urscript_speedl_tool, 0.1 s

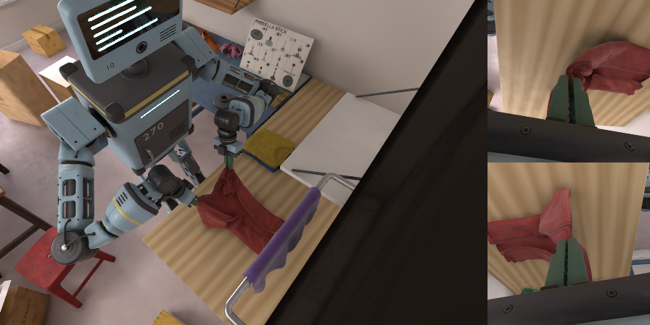R -220 894 463, 28 95 10, -75 15 64, 1. L -94 896 628, -3 95 -30, 81 -15 -56, 4. Base. Camera 1854, -3 81 58, 100 4 0

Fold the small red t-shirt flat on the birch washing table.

speedl(in_tool([0.027, 0.103, 0.069, -0.04, 0.02, -0.04]), a=5) # right
rq_move(255) # right
speedl(in_tool([0.023, -0.112, 0.070, 0.11, 0.02, -0.05]), a=5) # left
rq_move(251) # left
set_base([0.000, 0.000, 0.00])
